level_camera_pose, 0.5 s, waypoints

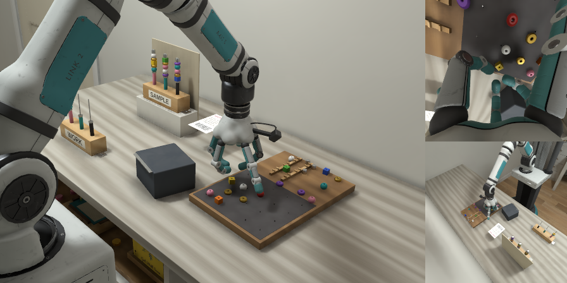R 70 565 952, 0 100 0, -99 0 -14, 23, tips 0 -19 133, 112 -37 129, 11 16 132, -11 15 133, -111 -36 131. Base. Camera 622, 2 46 89, 100 -3 0
R517641488500600500401500486023t500500500i500500500m500500500r500500500l500500500 B500500500

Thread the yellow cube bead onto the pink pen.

R517649487500600500401500486023l498499498
